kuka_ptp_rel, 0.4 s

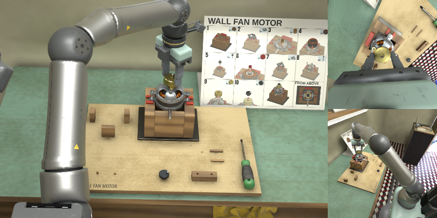R joints -8 43 -55 77 34 78 6, 575 -239 212, 0 0 -100, -80 -60 0, 47. Torso joints 466. Base. Camera -701 -164 1191, 76 -3 -65, -1 -100 4

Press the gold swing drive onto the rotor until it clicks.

PTP_REL {A1 -0.18, A2 -0.09, A3 -0.44, A4 -0.53, A5 -0.08, A6 0.55, A7 1.69}
GRIP(37.5)
